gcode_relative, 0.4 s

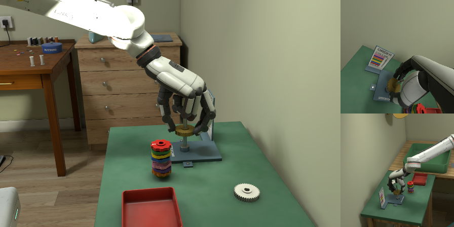R 634 102 84, 2 -1 -100, 89 -46 3, 48, tips 21 31 176, 34 101 178, 9 100 177, -14 58 81, -31 58 73. Base. Camera 393 -658 454, 24 89 -39, 97 -26 -1

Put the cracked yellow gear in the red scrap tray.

G91 G1 X-0.9 Y-0.5 Z62.0 A0.0 B0.0 C0.0 S33.3
M100 (ring) 0.1 1.1 -1.0
M100 (little) -0.5 0.9 -0.9
